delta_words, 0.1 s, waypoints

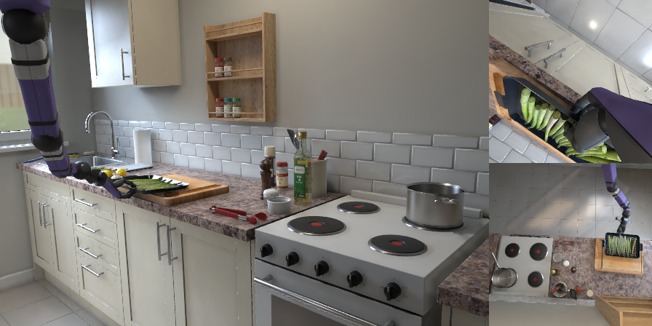R -492 378 1742, 79 -8 60, 6 100 6, 7, tips 17 46 116, 20 68 123, 4 69 125, -13 69 119, -28 94 102. Base. Camera 1345, 0 16 99, 100 2 0

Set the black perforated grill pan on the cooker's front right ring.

R right 2 up 6 tipaway 5 tipright 4 close 7t504525481i500480494m501480493r500496499l500499501 B500501500
